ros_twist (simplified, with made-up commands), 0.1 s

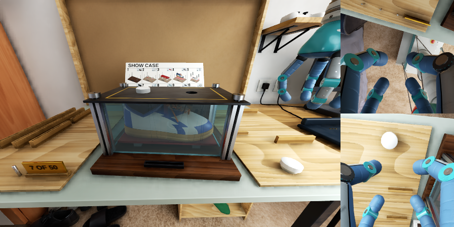R 370 -307 191, 1 0 -100, 69 72 1, 52, tips 0 -33 123, 33 0 123, 0 33 123, -33 0 123. L 364 332 313, 1 0 -100, 84 -54 1, 34, tips 0 24 123, 24 0 123, 0 -24 123, -23 0 123. Base. Head -5 23. Camera 169 -8 253, 92 -8 -39, -8 -100 0

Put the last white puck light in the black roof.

right_twist: {linear: {x: -0.038, y: -0.053, z: -0.168}, angular: {x: -0.08, y: -0.02, z: 0.22}}
right_gripper: {position: 0.052}
right_thumb: {thumb_x: 0.000, thumb_y: 0.000, thumb_z: 0.000}
right_index: {index_x: 0.000, index_y: 0.000, index_z: 0.000}
right_middle: {middle_x: 0.000, middle_y: 0.000, middle_z: 0.000}
right_ring: {ring_x: 0.000, ring_y: 0.000, ring_z: 0.000}
left_twist: {linear: {x: 0.000, y: 0.000, z: 0.000}, angular: {x: 0.00, y: 0.00, z: 0.00}}
left_gripper: {position: 0.034}
left_thumb: {thumb_x: 0.000, thumb_y: 0.000, thumb_z: 0.000}
left_index: {index_x: 0.000, index_y: 0.000, index_z: 0.000}
left_middle: {middle_x: 0.000, middle_y: 0.000, middle_z: 0.000}
left_ring: {ring_x: 0.000, ring_y: 0.000, ring_z: 0.000}
cmd_vel: {linear: {x: 0.000, y: 0.000}, angular: {z: 0.00}}
head: {pan: 0.00, tilt: 0.00}
